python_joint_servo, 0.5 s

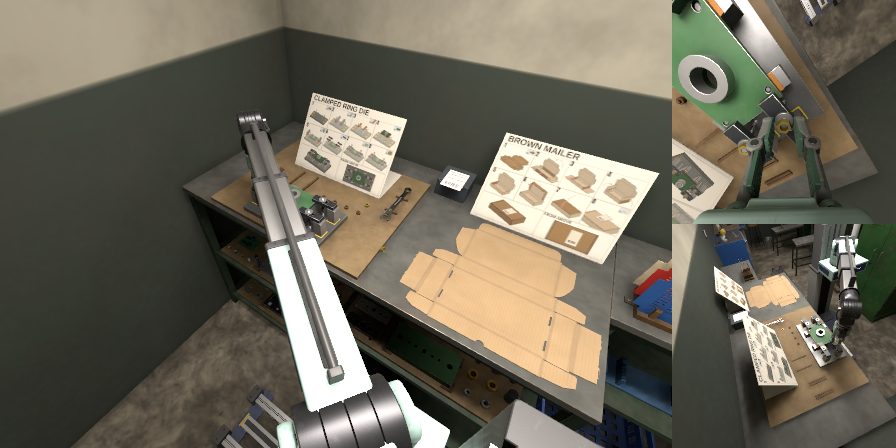R joints 36 95 177 177 0 -95 0, 705 -480 131, 0 0 -100, 59 81 0, 25. Torso joints 658. Base. Camera 1 102 792, 41 -59 -70, -83 -56 0
arm.servo_j([0.632, 1.657, 0.177, 0.177, -0.001, -1.655, -0.005])
arm.gripper.move(0.025)
torso.move(0.658)
base.move(0.000, 0.000, 0.000)

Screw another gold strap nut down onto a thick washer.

arm.servo_j([0.633, 1.657, 0.177, 0.177, 0.003, -1.656, -1.356])
